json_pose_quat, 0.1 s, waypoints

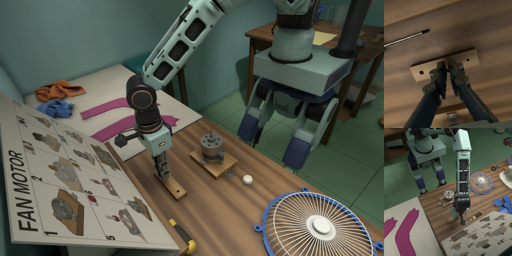R 610 -39 819, 0 0 -100, -6 -100 0, 8. Base. Camera 789 385 1338, -46 -63 -63, -76 65 -10
{"arm": {"position": [0.610, -0.039, 0.819], "rotation": [0.002, -0.999, 0.032, -0.002], "gripper": 0.008}, "base": [0.000, 0.000, 0.000]}

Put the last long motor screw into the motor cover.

{"arm": {"position": [0.594, -0.030, 0.865], "rotation": [0.003, -0.999, -0.037, -0.005], "gripper": 0.000}, "base": [0.000, 0.000, 0.001]}
